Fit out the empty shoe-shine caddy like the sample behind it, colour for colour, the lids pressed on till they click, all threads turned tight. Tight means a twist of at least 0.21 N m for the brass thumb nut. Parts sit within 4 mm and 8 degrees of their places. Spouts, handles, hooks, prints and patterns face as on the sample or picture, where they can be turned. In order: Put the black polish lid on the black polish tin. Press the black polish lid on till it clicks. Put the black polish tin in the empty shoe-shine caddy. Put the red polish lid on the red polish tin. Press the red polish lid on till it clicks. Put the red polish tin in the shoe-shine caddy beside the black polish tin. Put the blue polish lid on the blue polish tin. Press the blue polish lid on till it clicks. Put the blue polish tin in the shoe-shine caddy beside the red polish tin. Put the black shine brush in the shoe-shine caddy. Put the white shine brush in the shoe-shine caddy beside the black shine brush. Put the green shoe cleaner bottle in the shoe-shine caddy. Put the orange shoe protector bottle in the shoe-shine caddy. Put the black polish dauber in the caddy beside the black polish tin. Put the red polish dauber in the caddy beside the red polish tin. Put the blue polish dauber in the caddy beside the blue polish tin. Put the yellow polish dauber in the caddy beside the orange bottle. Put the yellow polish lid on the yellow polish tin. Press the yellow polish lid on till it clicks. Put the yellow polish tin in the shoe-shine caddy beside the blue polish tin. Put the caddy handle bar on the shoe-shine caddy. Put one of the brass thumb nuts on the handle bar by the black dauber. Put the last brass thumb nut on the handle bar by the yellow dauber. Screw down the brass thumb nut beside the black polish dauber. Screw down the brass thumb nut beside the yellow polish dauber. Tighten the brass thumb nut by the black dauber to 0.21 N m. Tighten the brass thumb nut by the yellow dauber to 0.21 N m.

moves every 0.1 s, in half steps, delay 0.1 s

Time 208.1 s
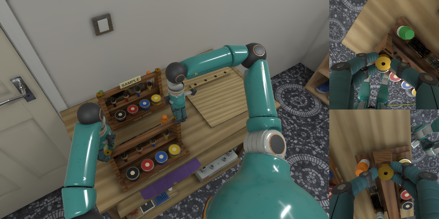C552 R515686383504600494532493405019t500482646i512518647m488519646e583629411 L447685343500600500546500589017t500518645i512483646m488484646e456644271

R503502500500618500500i500497499 L500500497503614500500t500490496
R503502500501616502500 L500500497501612502500i500506498m500505498
R503500497501608502500m500497499 L499500496500612500500t500491497
R502500499500568500500 L497500497500612500500
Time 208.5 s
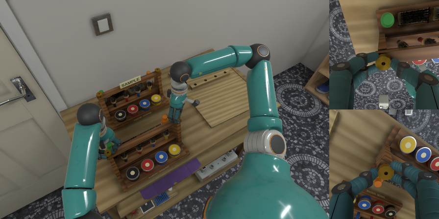C552 R515686383499600493458493410019t500483646i512518647m488519646e587630411 L447685343500600501593500536017t500518645i512483646m488484646e456646271

R500502500500526500500i500496499 L497500497502612499500i500506498
Rt500505498 L497500497502614499500m500504498e502500499
L497500497500614500500
L497500497501612502500
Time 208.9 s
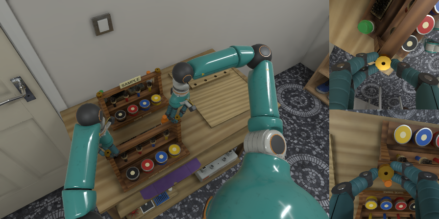C552 R516686383497600494425494434019t500483646i512519647m488519646e588630411 L447685343500600500589500455018t500518645i512483646m488484646e455647271

Rm500496499 L497500497500604500500
Ri500495499 L497500497500566500500
L497500500500526500500
hold
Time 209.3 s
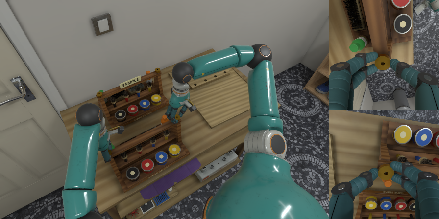C552 R516686383497600494425494434018t500483645i512519647m488519646e588630411 L447686342500600500530500405018t500517645i512482646m488483646e455647271

hold
R500500500500498500500t500500499i500499498m500500499 L497500500500496500500t500494498i500506499m500505499
R500500500500496500500t500497499i500502498m500503499 L499500498500494500500t500498499i500502499m500502499
R500500500500492500500t500496499m500504500 L499500498500490500500t500501500i500499500m500499500
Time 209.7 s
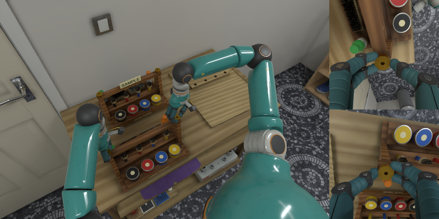C552 R516686383497600494425493434019t500483645i512519647m488519646e588630411 L447686342500600500528500404018t500517645i512482646m488483646e455647271

R498500501500480500500t500495500i500503500m500504500 L497500500500480500500t500502500i500498500m500498500
R497500500500444500500m500504500 L500500500498442501500t500503500i500497500m500497500
R497500500502404499500t500497501i500502501m500501501e491502502 L501500502498402501500e503478495
R497500500502386499500 L504500502500384500500t500502500
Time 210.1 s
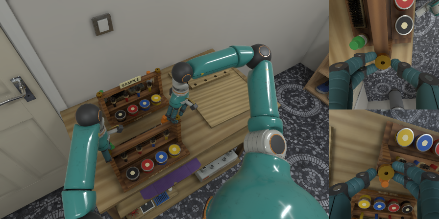C552 R516686383498600493441493420028t500478645i512522646m488523646e587631411 L447685342500600500548500412023t500520645i512479647m488481646e455647271

R496498498502382499500 L503500500500382500500
R496500498502382499500m500499500e480496498 L501500502497380500500t500501500e504488499
R496500498503382500500 L500500503497380500500t500502500m500499500
R499500498501382502500 L501500502500382500500
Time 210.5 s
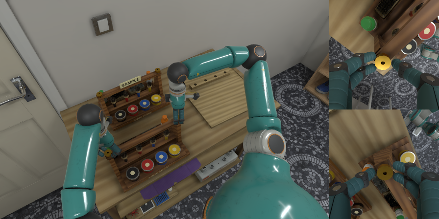C552 R515686383503600495522494403030t500476646i512523646m488523647e583631411 L447686342500600500598500480026t500522645i512478647m488479646e456643270

R500500497500382500500 L501502502500382500500
R499500496500382500500e492500499 L498500501498382501500m500499501
R499500496500382500500 L500500503498380501500
R500498497500382500500 L500498503498380501500m500499500
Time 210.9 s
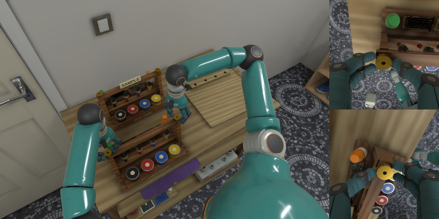C552 R515686383505600499589495454030t500476646i512523646m488523647e581631412 L447686343500600500578500562028t500523645i512478647m488478646e456641271

R502500499500380500500 L498500501499380498500
R502500499498380501500e504504502 L498500501499382498500e506488498
R502500499498382501500 L497500500498382501500
R502500499498382501500 L500498500498380501500
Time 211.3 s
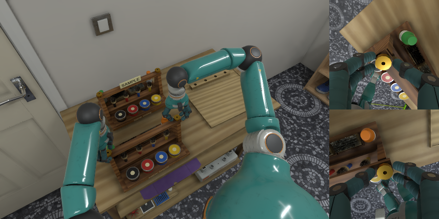C552 R515686382503600502596496529030t500476646i512523646m488523647e581633412 L447686343500600500513500599029t500523645i512478647m488477646e457640271

R503500500500382500500e507506502 L500500500498380501500
R503500500499382498500 L497502500498382501500
R502500499499382498500 L499500498500382500500
R503500500499382498500e507504502 L499500498500380500500
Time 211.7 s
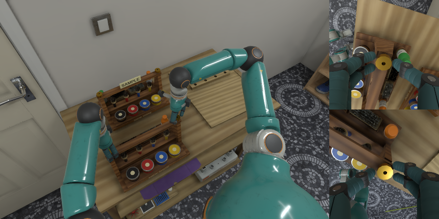C552 R515686382500600503529497596030t500476646i512523646m488523647e582634413 L447686343500600500424500565029t500523645i512478647m488477646e458637271

R501500502499382498500 L499500498499380498500
R501500502499382498500 L499500498497382500500
R501500502499382498500 L502500499498382501500e507482499
R501500502499382498500 L502500499498382501500
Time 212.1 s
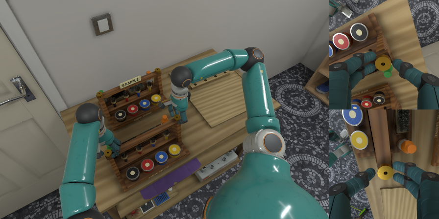C552 R516686382499600501445498584030t500476646i512523646m488523647e583636413 L446686343500600500401500483029t500523645i512478647m488477646e459635270

R501500502500380497500e497502500 L500500497500380500500
R500500503500380497500 L502500499500380500500
R498498501500390497500 L502500499497390500500
R500500500500432497500 L502500499499430498500
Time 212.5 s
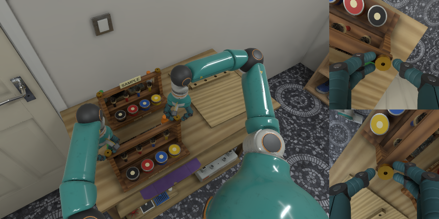C552 R516686382499600500401499511030t500476646i512523646m488523647e583637414 L447686342500600500450500413029t500523645i512478647m488477646e460631269

R500500500500474500500 L500500500500474500500
hold
hold
R498500501500502500500t500504500i500497501m500496500 L500500500500502500500t500497500i500504500m500504500
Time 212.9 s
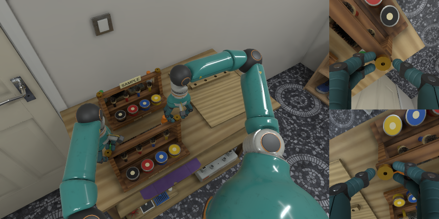C552 R516685382500600499402500480030t500476646i512523646m488523647e583638414 L447685342500600500479500402029t500523645i512478647m488477646e461630270

R498500501500504500500t500505500i500496501m500495500 L499500498500504500500t500496500i500505500
R500500500500506500500t500505500i500495500m500495500 L499500498500504500500m500504500
R500500500500506500500t500504499i500497499m500497499 L500500500500506500500i500503499
R500500500500510500500t500511496i500492497m500491497 L500500500500512500500t500490497i500509497m500508498
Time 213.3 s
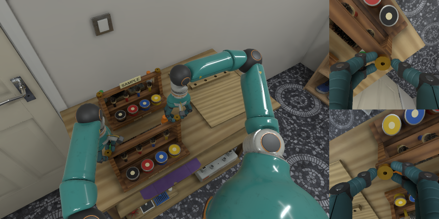C552 R516686383500600499401500483022t500480646i512519647m488520647e583638414 L447685342500600500477500403022t500520645i512481647m488481646e461630269

R500500500500522500500t500512495i500491497m500490496 L499500498500522500500t500483493i500515494m500513495
R500500500500558500500t500510496i500493498m500491497e503490497 L499500498500558500500t500482492m500513495
R499500498500596500500i500493498 L498498501502596499500t500484493i500516494m500513495
R499500498501614502500 L498498501502614499500i500516495m500512496
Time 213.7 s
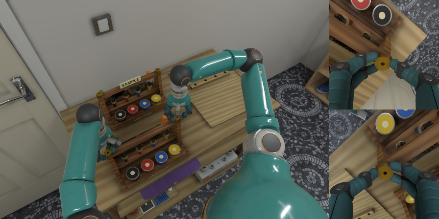C552 R516686383500600499401500514018t500482645i512517646m488517646e583637414 L447686342500600500447500415018t500517644i512482646m488483646e460631269

R499500498501616502500i500494498m500493498 L498498501503616500500
R499500498500616500500e500492497 L500498500501618502500t500485494i500515495
R499500498500618500500 L500498500500618500500i500514495m500511496
R500500500500618500500 L500498500500618500500t500486495i500513495m500510496
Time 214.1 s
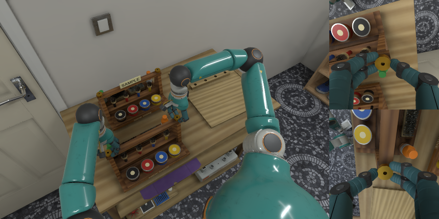C552 R515686382500600500446500584018t500482645i512517646m488517646e583636413 L446686343500600500401500484018t500518644i512482647m488483646e459634270

R500500500500618503500 L500498500502618499500t500487495m500510497e498506501
R498500501501618502500e503492497 L500500500502618499500i500512496m500509497
R498500501500618500500 L500498500501618502500t500488495
R498500501500618500500t500511496i500493498m500493498 L500498500501618502500t500489496i500511496m500508497
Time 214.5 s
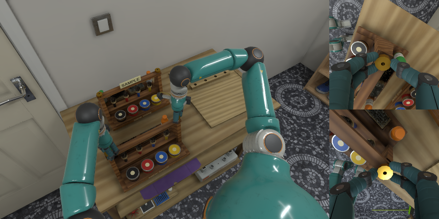C552 R515686382500600500529500596018t500482645i512517646m488517646e583635413 L447686343500600500424500565018t500518645i512482646m488483646e458637270

R498500501500616500500e503492497 L502500499502618499500
R498500501501616502500 L502500499502618499500i500510496m500507497
R500500503501618502500 L500500497500618500500t500489496i500510497m500507498
R501500502498618501500 L500500497501616502500t500489496i500509497m500506498
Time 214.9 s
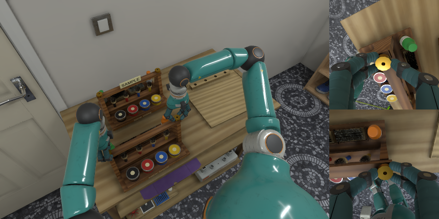C552 R515686382500600500587500550018t500482645i512516646m488517646e583633412 L447686343500600500491500600018t500519645i512483646m488484646e457639271

R501500502498618501500e505490496 L499498498502616499500
R501500502500618500500 L500500497502618499500
R501500502500616500500 L500500497500618500500
R501500502500618500500t500510497i500495498 L499500498501618502500
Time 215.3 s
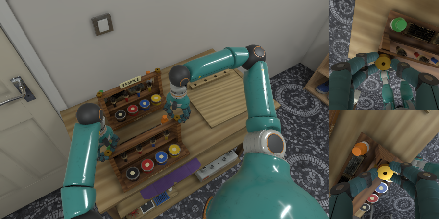C552 R515686383500600500590500456017t500482645i512516646m488517646e583632412 L447686343500600500577500564018t500519645i512483646m488484646e457642271

R501500502500618500500e503492497 L499500498503618500500t500490496i500508497m500505498
R503500500500616500500t500509497m500494498 L499500496502618499500
R503500500501616502500 L497500497500618500500
R503500500501618502500t500508497 L499500498500618500500
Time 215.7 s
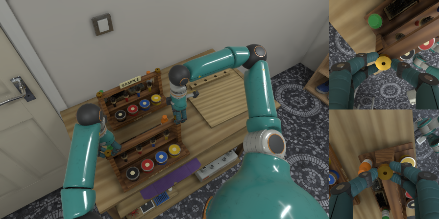C552 R515686383500600500525500403018t500482645i512517646m488517646e584631412 L447686343500600500598500482019t500519645i512483646m488484646e456644271

R503500500500618500500i500495499m500494499e505492496 L497498497503616500500t500488495i500509497m500506498e499500498
R503500500498616501500t500507498 L497500497503616500500t500487495i500510497m500507498
R502500499501608502500 L497498497501610502500
R502500499500570500500t500506498i500495498m500494498 L499498498500570500500t500487495i500511496
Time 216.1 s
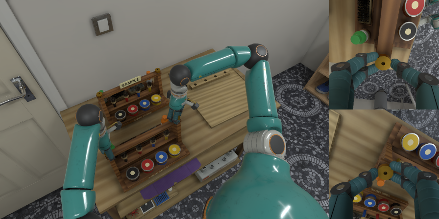C552 R515686383500600500443500418018t500482645i512517646m488518647e585630411 L447686343500600501551501414018t500518645i512482646m488484646e455645270

R500500500500526500500t500505498i500496499m500495498 Lm500508497
Rt500504499i500498499m500497499 L499500498500504500500
Rt500503499 Lt500489496i500511497m500507498
Rt500502499i500498499m500498499 Lt500492497i500508497m500505498
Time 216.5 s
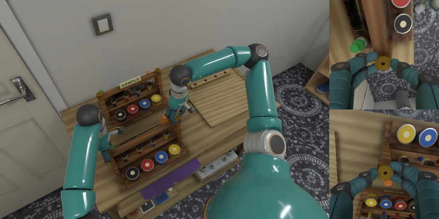C552 R516686383500600500427500432019t500482645i512518646m488518647e585630411 L447686342500600501531501405018t500518645i512482647m488483646e455645270

R500500500500498500500t500501500i500499500m500499500 L499498498498496501500t500497499i500503499m500502499
R500500500500496500500t500499500i500501500m500501500 L499498498498494501500t500501500i500499500m500499500
R500500500500492500500t500498500i500502500m500502500 L499500498500490500500t500502500i500498500m500498500
R500500500500480500500t500497500i500503500m500503500 L499500498500480500500t500503500i500497500m500497500
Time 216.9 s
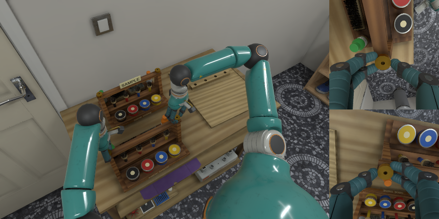C552 R516686383500600500428500430020t500481646i512518646m488519647e585630411 L447686342500600500533500406020t500519645i512481647m488482646e455645271

R500500500500444500500t500497500i500503500m500503500e500500500 L500500500499444498500
R500500500500404500500 L503500503499404498500
R497500500500386497500t500498500 L504500502498386501500t500501500m500498500
R497502500500382497500i500501500e493502501 L503500500498382501500t500501500
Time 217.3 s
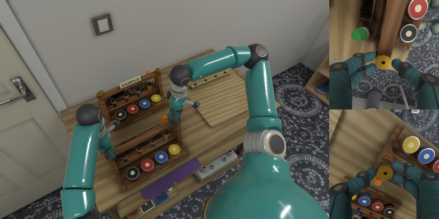C552 R516686383500600500472500404027t500478646i512522646m488522647e585630411 L447686342500600500575500434026t500522645i512478647m488479646e456644271

R497500500500382500500 L501500502500382500500t500502500
R499500498500382500500t500499500 L501500502500382500500m500499500
R499500498500380500500 L501500502498382501500
R499500498500380500500e498502501 L500500503497382500500
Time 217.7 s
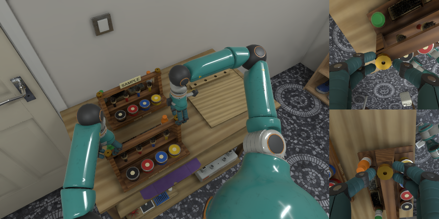C552 R515686383500600500555500416029t500476646i512522646m488522647e584631412 L447686343500600500599500515028t500523645i512478647m488478646e456643270

R502500499502380499500 L500500503499382498500
R500500497502382499500 L500500503500382500500
R500500497500382497500 L498502501498382501500e504486499
R500500500499382498500e500502500 L498500501498382501500
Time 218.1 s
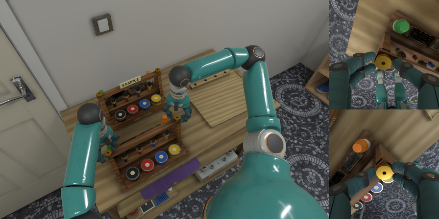C552 R515686382500600500599500489029t500476646i512522646m488522647e583632412 L447686343500600500553500585029t500524645i512478647m488478646e457642271

R500500500500380500500 L498500501498380501500
R502500499500380500500 L498500501500382500500
R502500499500380500500 L498500501500382500500
R502500499500382500500e500502500 L499500498497382500500
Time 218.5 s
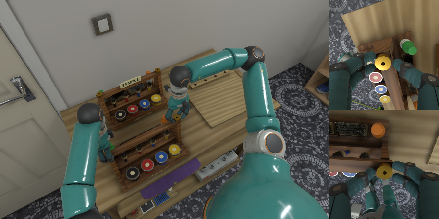C552 R515686382500600500571500570029t500476646i512522646m488522647e583634413 L447686343500600500468500595029t500524645i512478647m488478646e457639271

R502500499502382499500 L499500498497382500500
R502500499502382499500 L499500498500382500500
R501502502500382497500 L499500498498380501500
R501500502499382498500e500502500 L499500498498382501500
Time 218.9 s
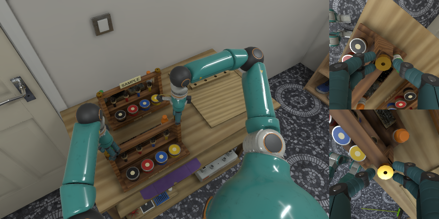C552 R515686382500600501492499600029t500476646i512522646m488522647e583635413 L446686343500600500407500536029t500524645i512478647m488478646e458637270

R501500502499382498500 L502500499498384501500
R501500502500380500500 L500500497500382500500e506480498
R501500502500380500500 L502500499500382500500
R501500502500382500500 L502500499499382498500
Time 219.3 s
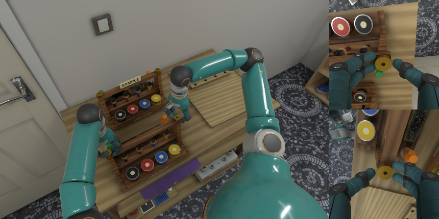C552 R516686382500600500418500558029t500476646i512522646m488522647e583636414 L447686343500600500412500452029t500524645i512478647m488478646e459634270

R500500500502382499500e498502501 L502500499499382498500
R498500501502388499500 L500502500498390501500
R500500500499430498500 L502500499498430501500
R501500502499474498500
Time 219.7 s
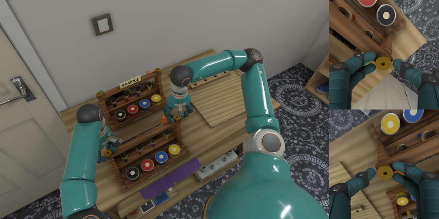C552 R516686383500600500401500487029t500476646i512522646m488522647e583637414 L447686343500600500468500405029t500524645i512478647m488478646e460630270

L500500500500496500500
hold
R499500498t500505500i500496500m500496500 Lt500497501i500505500m500504501
R499500498500502500500i500495500m500495500 L499500498500502500500t500496501m500504501
R500500500500504500500t500502500i500499500m500498500 L497500500500504500500t500496500m500505500
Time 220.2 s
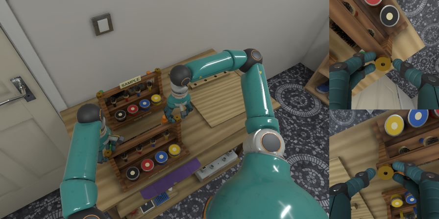C552 R516686383500600500403500475029t500476646i512522646m488522647e583637414 L447686342500600500479500402029t500524645i512478647m488478646e461630270

R500500500500506500500t500508497i500494498m500494498 L497500500500506500500t500497499i500503499m500503499
R500500500500506500500t500514494i500490496m500489496 L500500500500506500500t500493497i500506497m500507497
R500500500500510500500t500516493i500488496m500487495 L500500500500510500500t500492497i500507497
R500500500500522500500t500516493i500488496m500486495 L499498498500522500500t500491497i500508498m500507498
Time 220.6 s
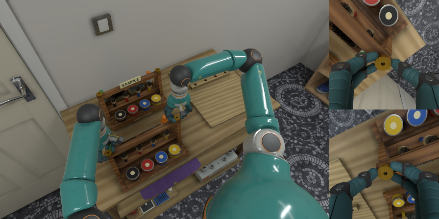C552 R516686383500600500402500478020t500481645i512518646m488519646e583637414 L447686342500600500476500403021t500520645i512482647m488481647e461630270

R500498500500560500500t500517493i500488496m500486495 L499498498502558499500t500488496i500510497m500509497
R500498500501596502500m500485495e503492497 L497498500502596499500t500487495i500512496m500511496
R500500500501614502500 L498498501502614499500t500487495i500513496m500512496
R500500500500618500500m500486495 L498498501501618502500
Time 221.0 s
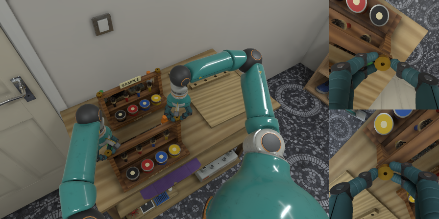C552 R516686382500600500402500520018t500482644i512517645m488518646e583637414 L446686342500600500439500421019t500518645i512482646m488482646e460632269

R500498500500618500500t500515494i500489496e500492497 L498498501501618502500t500488495i500512496m500511496
R500498500500620500500 L500498500500618500500t500490496i500511496
R500500500501618502500 L500498500502616499500i500510497m500509497
R500500500501618502500i500490497m500487496e503492497 L500498500502618499500t500491497i500509497
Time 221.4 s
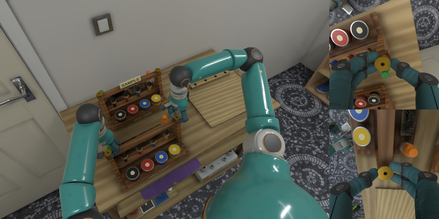C552 R515686382500600500452500588018t500482645i512517645m488518646e583636413 L446686343500600500400500496019t500518645i512483647m488482646e458635270

R500498500500618500500 L500498500503618500500
R501498502498620501500 L500498500501618502500t500492497
R501500502500620500500t500514495i500491497m500488496e503492497 L500498500501618502500i500508497m500508497e498504501
R501500502500618500500t500513495i500492497 L502498499500618500500
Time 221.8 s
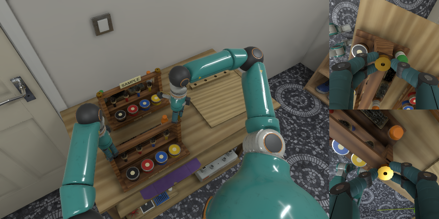C552 R515686382500600500537500593018t500482645i512516646m488518646e583635413 L447686343500600500432500573019t500519645i512483647m488482647e457638270

R500500500500618500500t500512495m500490496 L502498499502618499500t500492497
R501500502500620500500t500512496i500493498 L502500499502618499500
R501500502500620500500t500511496i500494498m500491497e502492496 L502498499503618500500t500489496i500508497
R500500500501618502500 L502498499501616502500m500508498
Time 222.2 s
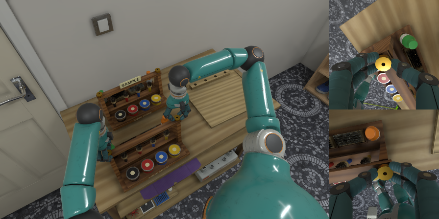C552 R515686383500600500595500531018t500482645i512516646m488518646e583633413 L447686343500600500512500599019t500519645i512483646m488483646e457640271

R500500500501618502500 L500498497500618500500t500488495i500509497
R501500502500618500500 L500498497500618500500
R501500502500618500500e505490496 L500498497502618499500t500488496e496502498
R502500499501618502500 L500498497502616499500
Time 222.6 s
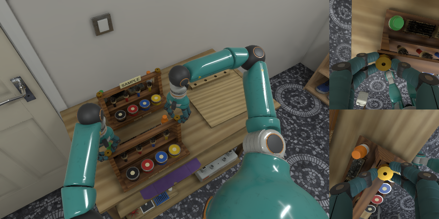C552 R515686383500600500585500447018t500482645i512516646m488518646e583632412 L447686343500600500584500555019t500519645i512484646m488483646e456643271

R502500499500618503500 L500498497502618499500
R503500500498618501500 L500500497502618499500t500489496i500507498m500506498
R502500499500618500500e503492497 L497500497501618502500t500490497
R500500500500618500500 L497498497501616502500t500491497i500507498m500505498
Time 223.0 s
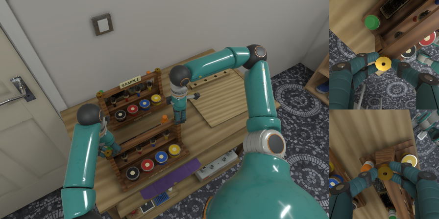C552 R515686383500600500514500401018t500482645i512516646m488518646e584631412 L447686343500600500596500471019t500519645i512483646m488483647e456644271

R500500500501618502500 L499498498502616499500t500492497i500506498
R500500500500610503500 L499500498502610499500m500504499
R500500500500570500500e506492498 L499500498500570500500t500494498i500505498m500503499
L499500498500526500500t500496498m500502499
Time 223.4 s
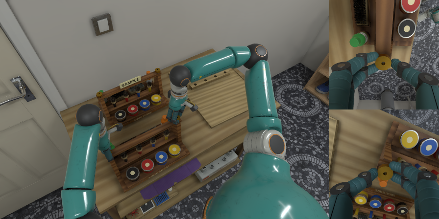C552 R516686383500600500435500424018t500482645i512517646m488518646e585630411 L447686342500600500543500409019t500519645i512482647m488483646e455646271

R500500500500504500500 Lt500495499i500507498
hold
Rt500507498i500496499m500493498 Li500506498
R500500500500498500500t500502499i500499499m500498499 Lt500499499i500502499m500501500
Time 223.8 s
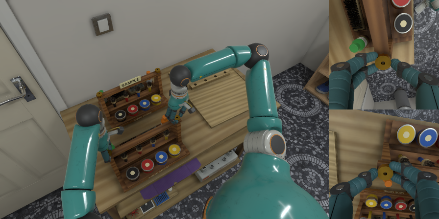C552 R516686383500600500427500432018t500482645i512517646m488518646e585629411 L447686342500600500532500405020t500519645i512481647m488483646e455646271

R500500500500496500500t500499500i500501500m500501500 L500500500500496500500t500501500i500499500m500499500
R498500501500492500500t500498500i500502500m500502500 L500500500500492500500t500503500i500498500m500498500
R498500501500480500500t500497500i500503500m500503500 L500500500500480500500t500504500i500497500m500497500
R498500501500442500500 L502500499498442501500i500497500m500497500
